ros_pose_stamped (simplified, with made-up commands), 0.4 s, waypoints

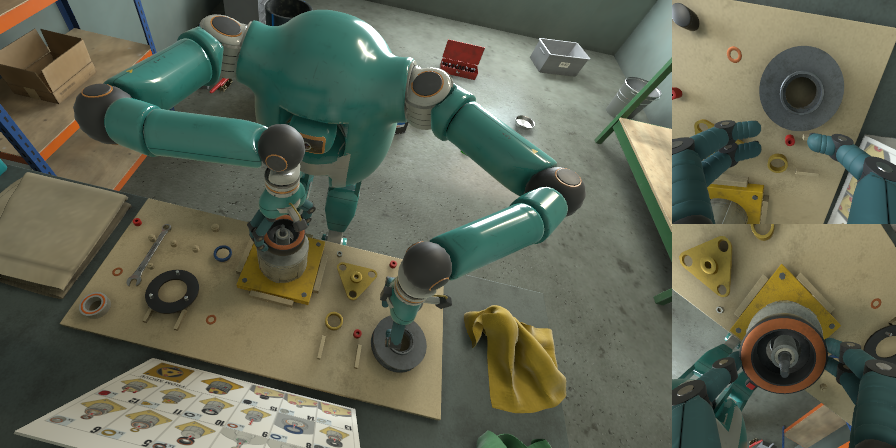R 389 8 160, -1 0 -100, 73 -69 -1, 85, tips 0 -53 146, 12 50 146, -12 50 147. L 488 268 93, 0 0 -100, 99 11 0, 45, tips 0 32 130, 12 -30 130, -12 -30 130. Base. Camera 774 139 766, -59 -4 -81, -23 97 12
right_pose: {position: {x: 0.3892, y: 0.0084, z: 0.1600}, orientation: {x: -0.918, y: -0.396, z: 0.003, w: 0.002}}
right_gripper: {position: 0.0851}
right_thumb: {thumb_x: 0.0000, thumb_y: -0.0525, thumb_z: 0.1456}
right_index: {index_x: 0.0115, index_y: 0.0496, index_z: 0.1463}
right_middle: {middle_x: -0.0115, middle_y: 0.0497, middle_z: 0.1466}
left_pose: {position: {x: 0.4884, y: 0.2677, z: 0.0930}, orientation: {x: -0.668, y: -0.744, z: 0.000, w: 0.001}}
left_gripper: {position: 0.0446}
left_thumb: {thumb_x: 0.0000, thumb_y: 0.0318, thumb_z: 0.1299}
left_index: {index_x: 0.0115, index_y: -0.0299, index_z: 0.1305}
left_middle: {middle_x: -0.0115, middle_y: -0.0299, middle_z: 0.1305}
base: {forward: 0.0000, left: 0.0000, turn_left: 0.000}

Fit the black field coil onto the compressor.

right_pose: {position: {x: 0.3902, y: 0.0072, z: 0.1543}, orientation: {x: -0.920, y: -0.392, z: -0.001, w: 0.002}}
right_gripper: {position: 0.0703}
right_thumb: {thumb_x: 0.0000, thumb_y: -0.0349, thumb_z: 0.1451}
right_index: {index_x: 0.0115, index_y: 0.0345, index_z: 0.1456}
right_middle: {middle_x: -0.0115, middle_y: 0.0356, middle_z: 0.1460}
left_pose: {position: {x: 0.4882, y: 0.2677, z: 0.0932}, orientation: {x: -0.671, y: -0.741, z: 0.002, w: 0.004}}
left_gripper: {position: 0.0448}
left_thumb: {thumb_x: 0.0000, thumb_y: 0.0319, thumb_z: 0.1299}
left_index: {index_x: 0.0115, index_y: -0.0302, index_z: 0.1306}
left_middle: {middle_x: -0.0115, middle_y: -0.0302, middle_z: 0.1305}
base: {forward: -0.0007, left: -0.0004, turn_left: 0.000}
